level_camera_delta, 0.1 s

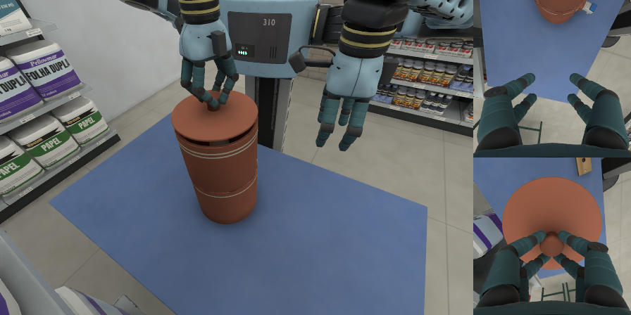R -58 224 387, 1 100 -2, 78 0 62, 16, tips 19 -16 130, 19 16 130, -19 9 130, -19 -10 130. L 158 247 298, 0 100 0, 29 0 96, 50, tips 19 33 131, 19 -33 131, -19 -33 131, -19 34 131. Base. Camera 596, -4 72 69, 100 5 0

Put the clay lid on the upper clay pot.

R502512500500500500485t498517492i502476487m502483491r503514493 L500500501500500500501t499500500i500500500m500500500r500500500 B500500500
